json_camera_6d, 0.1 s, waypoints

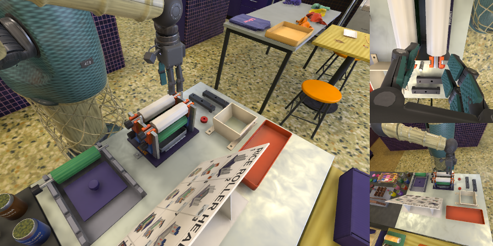R -47 -135 627, 1 66 75, -50 -65 58, 52. Base. Camera 1432, 5 -68 -73
{"arm": {"position": [-0.047, -0.135, 0.627], "rotation": [-0.868, 0.379, -0.322, -0.497, -0.649, 0.576], "gripper": 0.052}, "base": [0.000, 0.000, 0.000]}

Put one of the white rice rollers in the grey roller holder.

{"arm": {"position": [-0.077, -0.114, 0.615], "rotation": [-0.785, 0.448, -0.428, -0.620, -0.593, 0.514], "gripper": 0.052}, "base": [0.000, 0.000, 0.001]}
